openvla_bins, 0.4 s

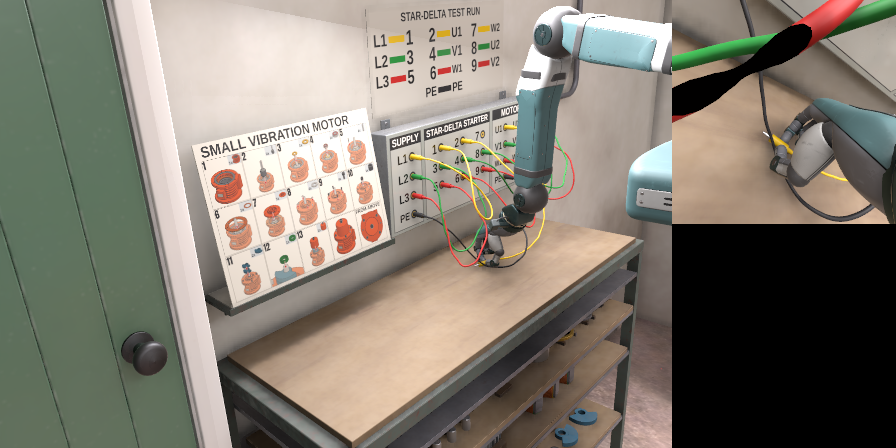R 383 106 1412, -3 96 29, -34 -28 90, 0, tips 18 34 106, 19 54 108, 7 44 63. Camera 1472, -9 -94 -33

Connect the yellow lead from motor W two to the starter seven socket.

147 93 111 129 136 131 0 128 128 128 128 128 128 128 128 128
